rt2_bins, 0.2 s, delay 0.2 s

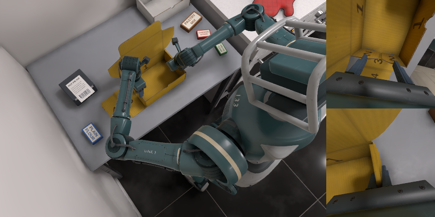R 497 -47 30, 47 -4 -88, -7 -100 1, 9. L 489 182 85, 1 0 -100, -100 7 -1, 73. Base. Camera 62 411 1121, 25 -23 -94, -67 -74 1

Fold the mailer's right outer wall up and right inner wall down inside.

0 128 128 121 128 128 128 241 128 128 128 128 128 128 83 128 128 128
